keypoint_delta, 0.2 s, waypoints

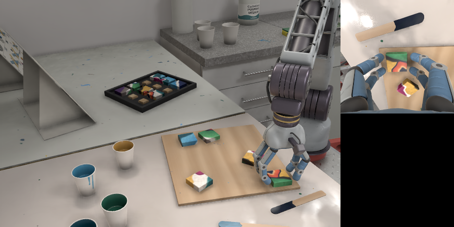R 252 555 706, 0 100 0, -99 0 -15, 57, tips 18 -36 147, 18 37 146, -18 36 147, -18 -36 147. Camera 1484, -2 47 88, 100 5 0

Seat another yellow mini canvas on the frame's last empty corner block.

R500505500493500500507500501t500504500i500496500m500496500r500504500
